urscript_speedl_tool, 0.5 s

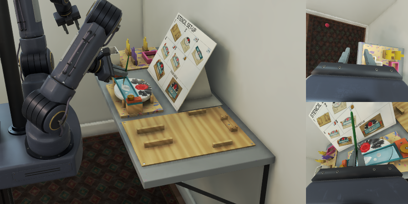R -124 718 1617, 74 46 48, 23 50 -84, 5. L -390 673 2025, 8 84 54, 92 -27 28, 45. Base. Camera 838, -1 47 88, 100 1 0

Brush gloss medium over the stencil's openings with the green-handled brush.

speedl(in_tool([0.014, 0.031, -0.008, 0.00, 0.00, 0.00]), a=5) # right
rq_move(254) # right
speedl(in_tool([0.000, 0.000, 0.000, 0.00, 0.00, 0.00]), a=5) # left
rq_move(151) # left
set_base([0.000, 0.000, 0.000])
